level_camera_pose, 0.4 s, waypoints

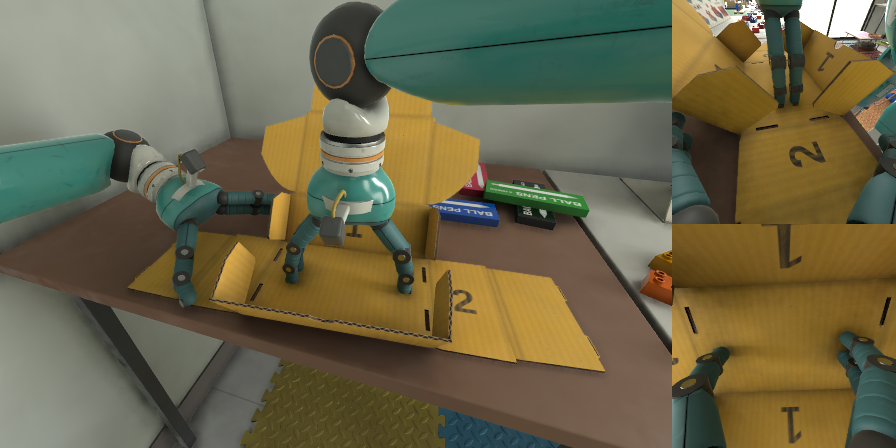R 14 252 262, 0 100 1, -98 0 20, 122, tips 0 -71 145, 12 69 147, -12 69 147. L -109 247 307, 83 42 -38, -43 4 -90, 126, tips 0 102 126, 12 -101 129, -12 -101 130. Base. Head 13 34. Camera 1050, 0 56 83, 100 0 0
R504563316500600501402500520122t500500500i500500500m500500500 L473562327583542462457504410126t500500500i500500500m500500500 B500500500 E500500

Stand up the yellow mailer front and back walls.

R504567315501600500402501520121t500503501i500502500m500502500 L477560320586542471466504406126m500499499
